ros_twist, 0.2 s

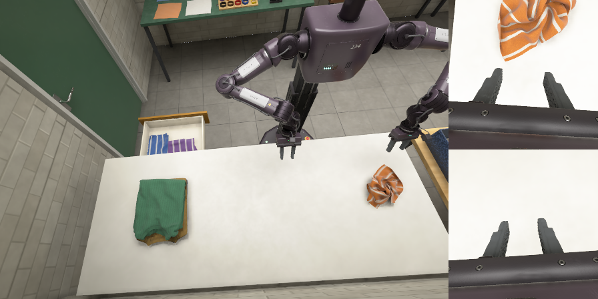R 432 -221 1039, 50 1 -87, 1 -100 0, 40. L 407 333 994, 33 2 -94, 12 -99 2, 58. Base. Camera 865 -465 2014, -45 -6 -89, 3 100 -9

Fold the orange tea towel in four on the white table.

right_twist: {linear: {x: 0.004, y: 0.005, z: -0.001}, angular: {x: 0.00, y: 0.00, z: 0.00}}
right_gripper: {position: 0.040}
left_twist: {linear: {x: 0.039, y: 0.036, z: -0.127}, angular: {x: -0.12, y: 0.34, z: 0.54}}
left_gripper: {position: 0.055}
cmd_vel: {linear: {x: 0.000, y: 0.000}, angular: {z: 0.00}}
